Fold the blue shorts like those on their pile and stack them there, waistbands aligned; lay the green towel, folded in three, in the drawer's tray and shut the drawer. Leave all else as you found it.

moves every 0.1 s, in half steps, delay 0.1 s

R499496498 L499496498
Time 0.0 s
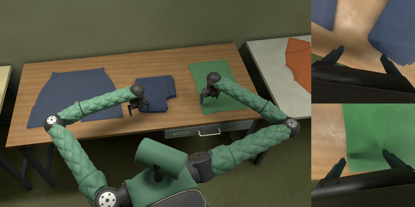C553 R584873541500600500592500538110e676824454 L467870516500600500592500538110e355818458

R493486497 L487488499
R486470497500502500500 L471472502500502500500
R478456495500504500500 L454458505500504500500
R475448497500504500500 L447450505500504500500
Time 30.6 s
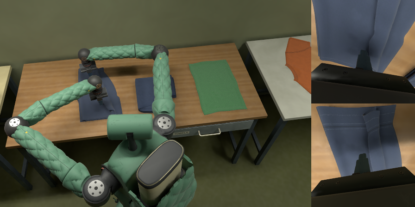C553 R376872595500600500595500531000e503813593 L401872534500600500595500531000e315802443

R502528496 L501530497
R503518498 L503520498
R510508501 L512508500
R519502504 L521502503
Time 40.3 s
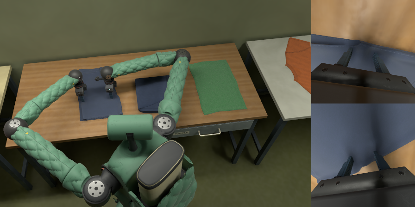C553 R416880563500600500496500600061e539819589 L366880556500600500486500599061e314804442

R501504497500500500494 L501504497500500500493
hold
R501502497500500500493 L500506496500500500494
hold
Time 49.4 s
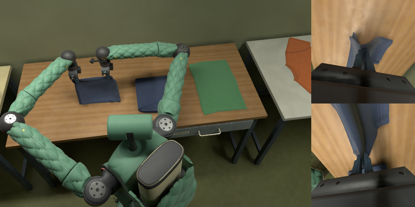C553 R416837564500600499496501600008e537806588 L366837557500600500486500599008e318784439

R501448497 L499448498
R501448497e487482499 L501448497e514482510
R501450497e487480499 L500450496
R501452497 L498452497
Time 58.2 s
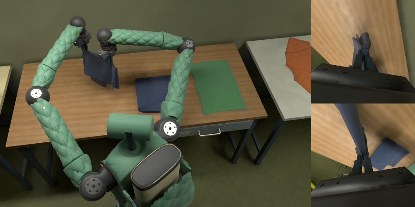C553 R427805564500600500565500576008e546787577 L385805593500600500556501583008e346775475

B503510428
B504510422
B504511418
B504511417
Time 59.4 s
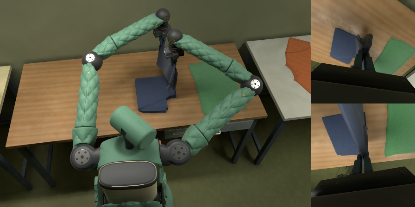C553 R526805558500600500598500519007e627786494 L510805607499600500595501530008e406775538

B502506454
B501505464
B501504474
B501502484
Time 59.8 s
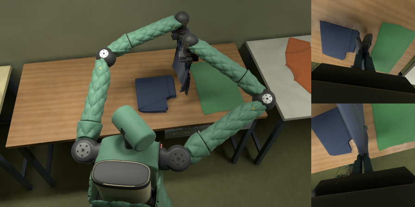C553 R544805549500600500600500506007e636786472 L536805599499600500599501517008e423775545

R496496498
hold
hold
hold
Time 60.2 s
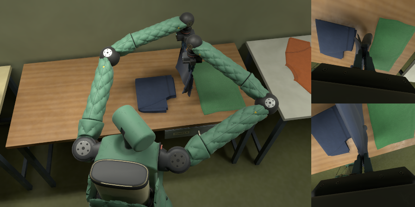C553 R548805547500600500600500503007e637786467 L541805597499600500599501514008e427775547

R498496497
L498496497
hold
hold
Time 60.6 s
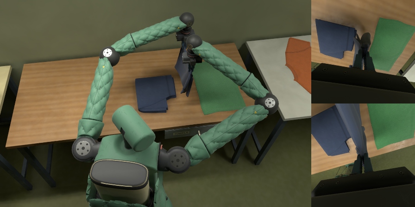C553 R548805547500600500600500503007e637786467 L541805597499600500599501514008e427775547

hold
hold
hold
hold
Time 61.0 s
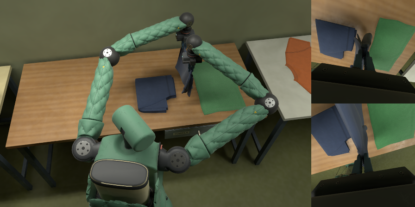C553 R548805547500600500600500503007e637786467 L541805597499600500599501514008e427775547

hold
hold
hold
hold
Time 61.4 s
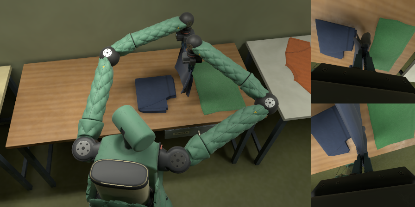C553 R548805547500600500600500503007e637786467 L541805597499600500599501514008e427775547

hold
hold
hold
hold
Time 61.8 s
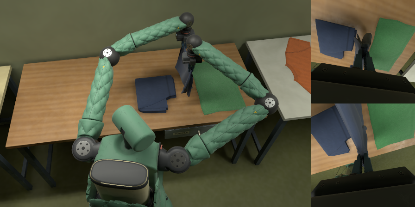C553 R548805547500600500600500503007e637786467 L541805597499600500599501514008e427775547

hold
hold
hold
hold
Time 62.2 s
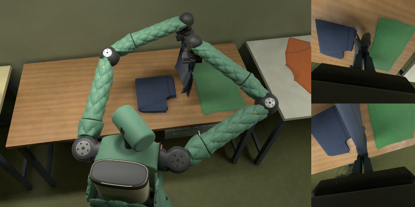C553 R548805547500600500600500503007e637786467 L541805597499600500599501514008e427775547

hold
hold
hold
hold
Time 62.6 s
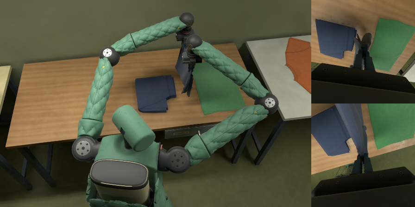C553 R548805547500600500600500503007e637786467 L541805597499600500599501514008e427775547

hold
hold
hold
hold
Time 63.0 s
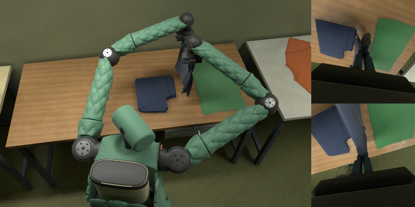C553 R548805547500600500600500503007e637786467 L541805597499600500599501514008e427775547

hold
hold
hold
hold
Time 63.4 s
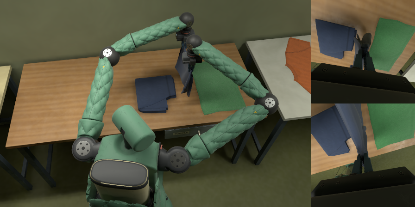C553 R548805547500600500600500503007e637786467 L541805597499600500599501514008e427775547

hold
hold
hold
hold
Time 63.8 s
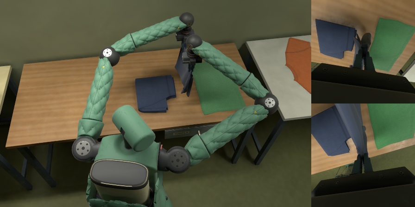C553 R548805547500600500600500503007e637786467 L541805597499600500599501514008e427775547

hold
R496506498 L496506498
R496518498 L493516497
R493524497 L493522497
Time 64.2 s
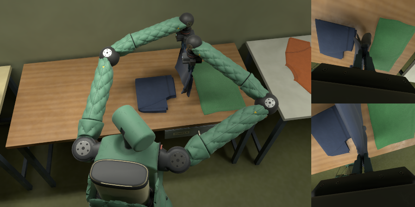C553 R548806547500600500600500503007e637787467 L541807597499600500599501514008e427776547

R493522497 L493522497
R491522496 L492522495
R491522496 L490522495
R488522496 L486522497
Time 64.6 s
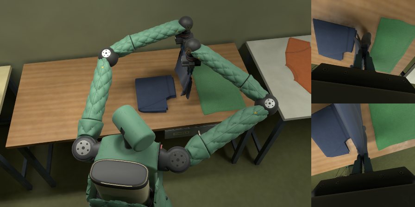C553 R547812547500600500600500503007e638789467 L540812597499600500599501514008e424778548

R485522495 L483524496
R482522495e498508508 L483522496
R480522494e496504509 L481522496501502497500
R477522493501500497500 L477522493501502494500
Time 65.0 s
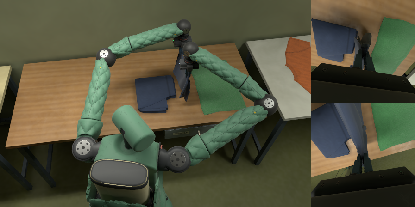C553 R544817546501600500600499503007e638791468 L537817597499600500599501514008e421781550

R472522494501500494500 L470522493500500493500
R468524494502500492500 L467524492499500491500
R467522492501500490500 L468522494501500490500
R464524492501500490500 L467522492501500490500
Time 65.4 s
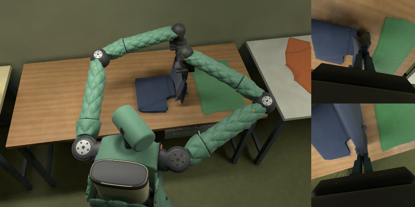C553 R540822545504600501600496503007e636790471 L532822596504600501599496514008e411784552

R464522492501500490500 L464522492501500490500
R464522492501500490500 L462524493501500490500
R462524493503500489500 L462524493503502489500
R462524493503500489500e472494539 L464524492503502489500
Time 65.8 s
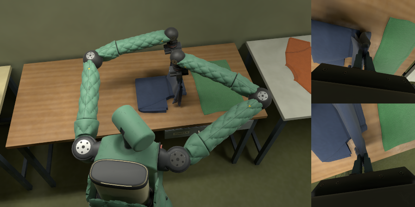C553 R532829544512599502599488503007e632789478 L524829594512599502598488514008e399789554

R464526492501500490500e471492537 L464524492503500489500
R464526492501500490500 L464526495501500490500
R465526493503500489500 L465526493500500488500e455532504
R464528495503500489500 L465528493501500487500
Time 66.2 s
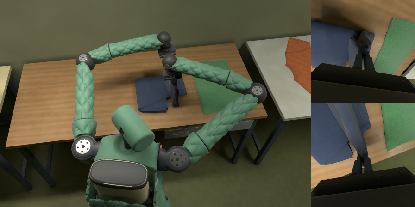C553 R525835543520598503598480503007e627786484 L517835593519598503597480514008e388794555

R462528493501500487500 L462528496503500489500
R462526493500500488500 L464528495501500490500
R465526493501500490500 L465526493500500488500
R465528493503500489500e462496541 L464526492501500487500
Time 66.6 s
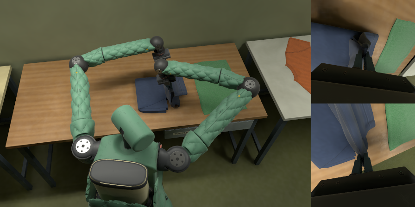C553 R518840542527596504596473503007e620784493 L511840592526596504595474514008e376799554

R462528493503500489500e452474537 L462528493503500489500
R460526492503500489500e446460534 L462526493503502489500
R462524493503500489500e445470537 L462526493501502487500
R462526493501500487500e448490545 L461526494501500487500
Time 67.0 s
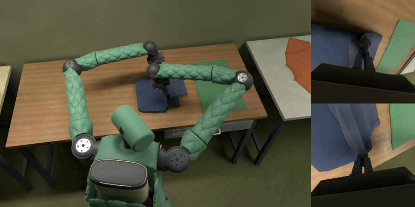C553 R510847541535593505594465502007e611779499 L503847591535594505593465513008e365806553

R464524495501500490500e448500545 L462524496503500489500
R462524493501500490500e447498543 L464524495503500489500
R464522492501500490500e442482536 L465522493501500490500
R462520493503500489500e430464532 L462520493500500488500
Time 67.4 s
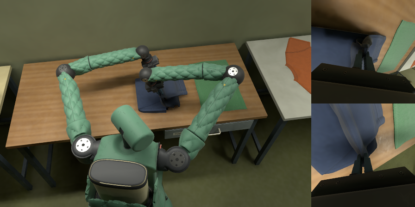C553 R503853540542590506591458502007e600776507 L495853590542590506590457512008e353812550

R462518493503500489500e430468532 L462518493501500487500
R462520493501500490500e435490536 L462518493503500489500
R468516494501500490500 L468516494502500492500
R481510496 L481510496501500494500
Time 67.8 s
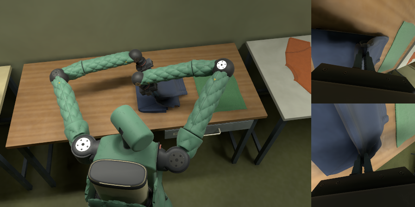C553 R496857539548587507587451502007e586769513 L488857589548587507586451512008e343818546

hold
hold
hold
hold
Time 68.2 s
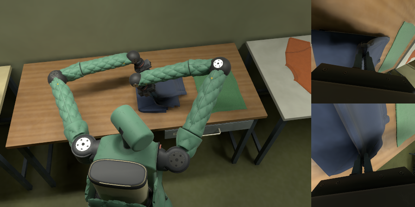C553 R493859538551586507586449502007e582769515 L486859589550586507585449512008e339820545

hold
R502498499 L502498499
R503498498 L504498500
hold
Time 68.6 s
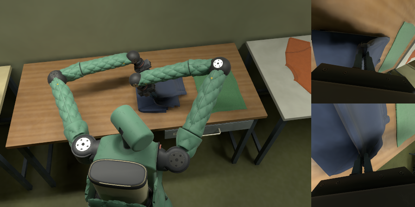C553 R493859539551586507586449502007e582769515 L486859589550586507585449512008e339821545

hold
hold
hold
R490506495501500497500 L489504497500500496500
R477514493500500493500 L476510496499500491500
